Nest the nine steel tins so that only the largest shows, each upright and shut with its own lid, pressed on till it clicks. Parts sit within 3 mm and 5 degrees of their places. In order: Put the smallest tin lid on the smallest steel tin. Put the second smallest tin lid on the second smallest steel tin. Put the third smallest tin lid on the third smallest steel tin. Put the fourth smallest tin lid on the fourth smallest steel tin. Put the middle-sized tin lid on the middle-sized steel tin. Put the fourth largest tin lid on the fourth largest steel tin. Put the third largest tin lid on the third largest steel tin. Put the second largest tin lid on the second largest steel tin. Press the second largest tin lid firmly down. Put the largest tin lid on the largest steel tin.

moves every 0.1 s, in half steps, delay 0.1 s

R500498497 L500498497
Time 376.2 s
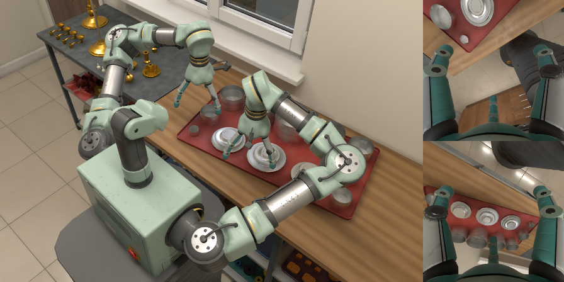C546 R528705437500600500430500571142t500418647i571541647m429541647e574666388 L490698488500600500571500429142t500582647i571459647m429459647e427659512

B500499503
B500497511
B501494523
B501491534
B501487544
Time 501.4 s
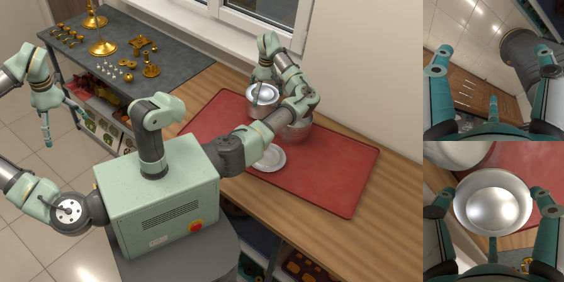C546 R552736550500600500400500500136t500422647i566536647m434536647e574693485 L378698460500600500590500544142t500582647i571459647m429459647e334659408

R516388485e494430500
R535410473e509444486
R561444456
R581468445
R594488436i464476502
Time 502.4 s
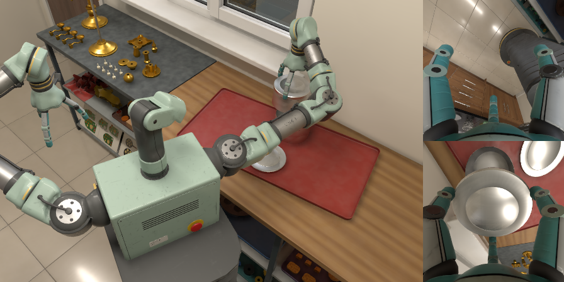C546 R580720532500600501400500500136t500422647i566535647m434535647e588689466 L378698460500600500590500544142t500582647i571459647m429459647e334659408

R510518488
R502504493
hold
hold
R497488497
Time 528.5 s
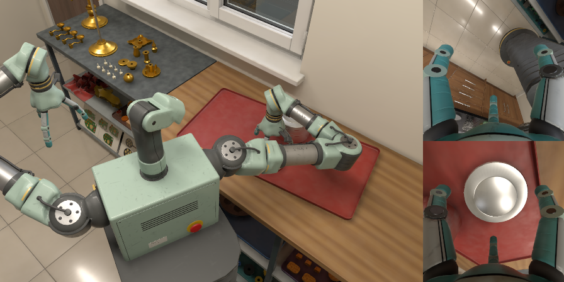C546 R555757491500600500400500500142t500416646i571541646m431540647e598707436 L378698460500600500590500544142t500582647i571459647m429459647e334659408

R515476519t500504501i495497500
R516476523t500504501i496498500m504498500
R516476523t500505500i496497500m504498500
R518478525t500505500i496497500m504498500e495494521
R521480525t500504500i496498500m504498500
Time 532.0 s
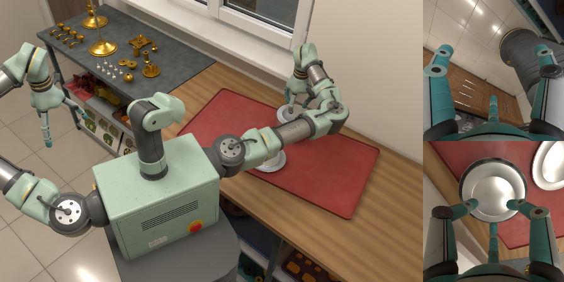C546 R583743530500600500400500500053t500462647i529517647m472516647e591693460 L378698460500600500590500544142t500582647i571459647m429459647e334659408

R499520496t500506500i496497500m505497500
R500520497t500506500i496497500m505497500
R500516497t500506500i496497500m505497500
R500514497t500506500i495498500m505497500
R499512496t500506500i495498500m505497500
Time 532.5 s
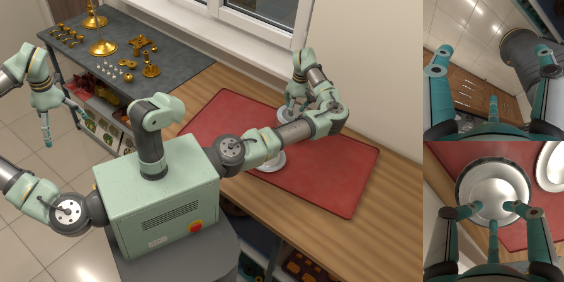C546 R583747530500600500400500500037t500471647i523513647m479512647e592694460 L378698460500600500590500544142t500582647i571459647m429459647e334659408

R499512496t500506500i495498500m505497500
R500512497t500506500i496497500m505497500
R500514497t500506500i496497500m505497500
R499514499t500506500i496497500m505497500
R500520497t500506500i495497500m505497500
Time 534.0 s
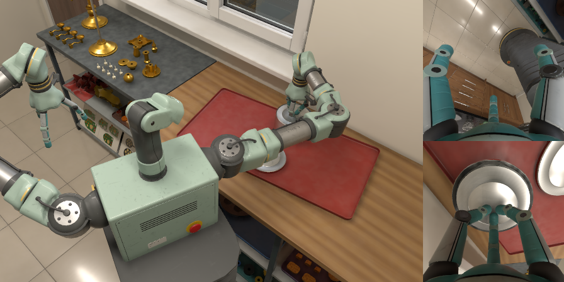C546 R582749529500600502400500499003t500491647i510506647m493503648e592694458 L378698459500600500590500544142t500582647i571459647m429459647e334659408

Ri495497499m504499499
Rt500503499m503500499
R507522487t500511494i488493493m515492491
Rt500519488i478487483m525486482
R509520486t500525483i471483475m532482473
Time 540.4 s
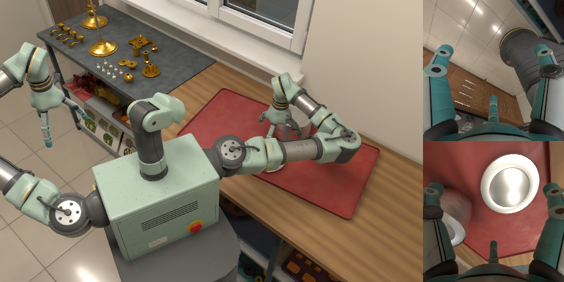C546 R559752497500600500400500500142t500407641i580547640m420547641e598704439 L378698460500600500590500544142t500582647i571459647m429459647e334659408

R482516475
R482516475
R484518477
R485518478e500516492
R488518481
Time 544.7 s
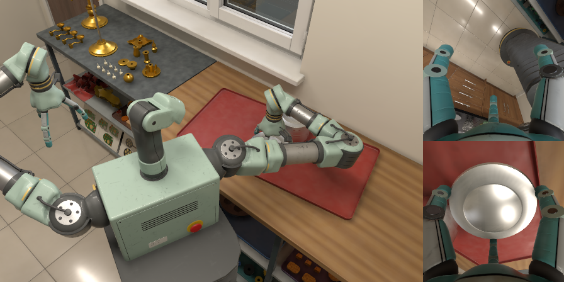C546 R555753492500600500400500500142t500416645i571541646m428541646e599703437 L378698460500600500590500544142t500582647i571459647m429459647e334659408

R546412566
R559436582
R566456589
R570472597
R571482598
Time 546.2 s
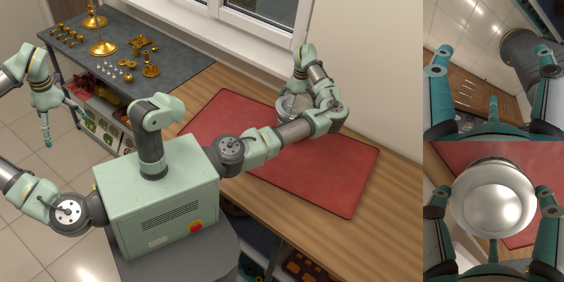C546 R583743530500600500400500500142t500416645i572541646m428541646e591692461 L378698460500600500590500544142t500582647i571459647m429459647e334659408

R505508482
R506514480501502499500
R505514485
R502516490
R500518494500500500500
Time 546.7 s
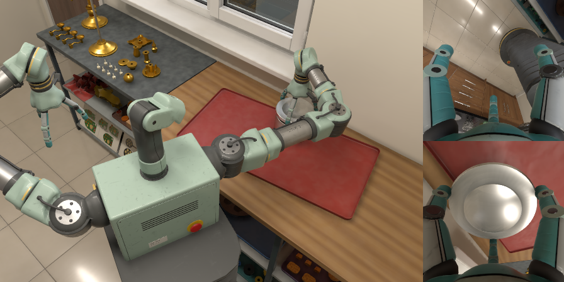C546 R584746527501600500400501501142t500416645i572541646m428541646e593693457 L378698460500600500590500544142t500582647i571459647m429459647e334659408

R500518497
R499518499
R500518497
R499518496
R499518496
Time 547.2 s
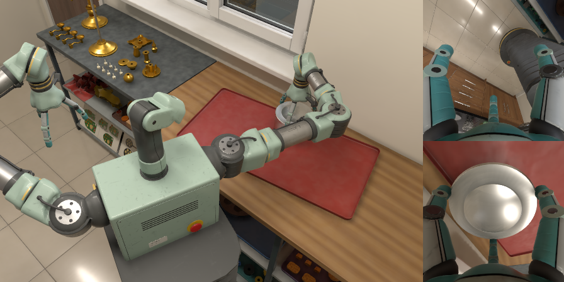C546 R584751527501600500400501501142t500416645i572541646m428541646e593694457 L378698460500600500590500544142t500582647i571459647m429459647e334659408

R497518497
R500518497
R500516497t500530506i464479506m536479506
Rt500528506i461479506m539479506
hold
hold
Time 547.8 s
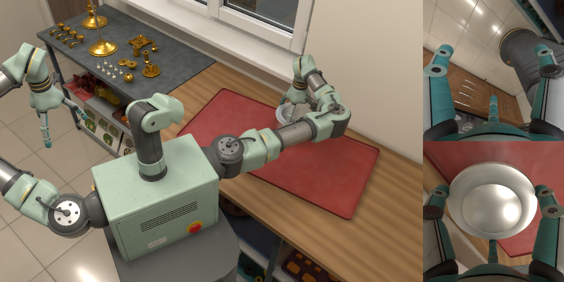C546 R584752527501600501400501501142t500414644i572539646m428539646e593694457 L378698459500600500590500544142t500582647i571459647m429459647e334659408

R502506496
R503500497
R501496499
R500492497
R500492497
R500492497
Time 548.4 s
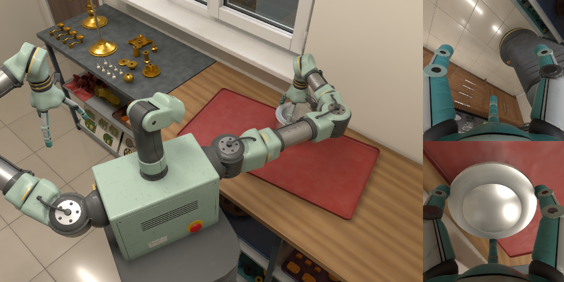C546 R584752527500600500400500500142t500415644i571540646m429540646e593694457 L378698460500600500590500544142t500582647i571459647m429459647e334659408

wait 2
R500496497t500514505i481489506m519489506
R500498497t500499500i500500501m500500501
Rt500498500i501501500m499501500
Rt500497499i502501499m498501499
Rt500497499i502501499m498501499
R499494499t500494496i505503496m495503496
R499478499t500488492i512508490m488508490e496504504
R497456497t500491493i510507492m490507492e496502504
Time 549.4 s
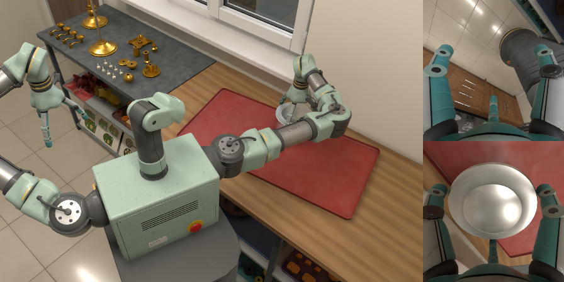C546 R584752527501600500400501500142t500409642i576543644m423543644e593694457 L378698460500600500590500544142t500582647i571459647m429459647e334659408

R496426493i507505494m493505494e496498507
R493404490t500500499m498502498e496492510
R482394478
R470394465
R457406452
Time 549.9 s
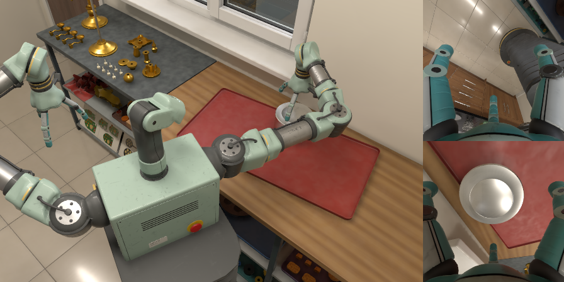C546 R582734525501600501400501500142t500402636i585549636m415549636e593693457 L378698460500600500590500544142t500582647i571459647m429459647e334659408

R450422445
R453444448e505484487 Le503500506
R462462457e503482489
R477480473
hold
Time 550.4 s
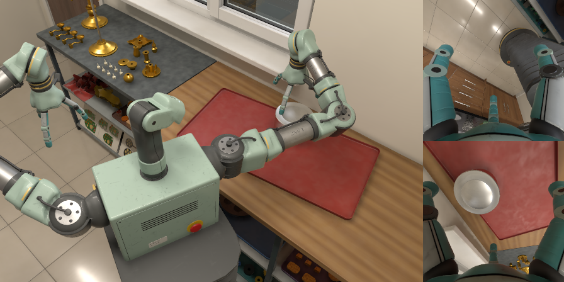C546 R573720515501600501400501501142t500402636i585549636m415549636e594690454 L378698460500600500590500544142t500582647i571459647m429459647e334659408

hold
hold
hold
hold
hold
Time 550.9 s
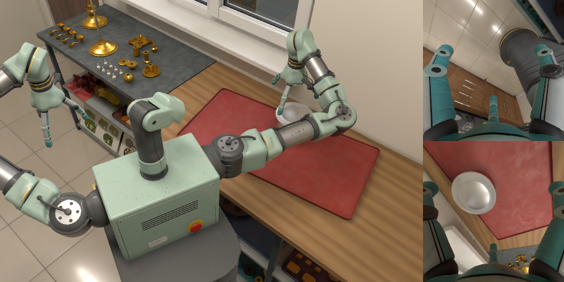C546 R572719514501600500400501501142t500402636i585549636m415549636e594690454 L378698460500600500590500544142t500582647i571459647m429459647e334659408

hold
hold
hold
hold
hold
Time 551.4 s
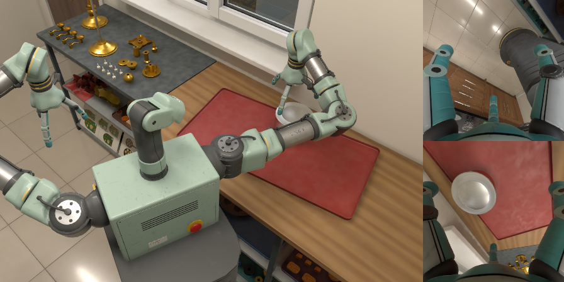C546 R572719514501600500400501501142t500402636i585549636m415549636e594690454 L378698460500600500590500544142t500582647i571459647m429459647e334659408

done
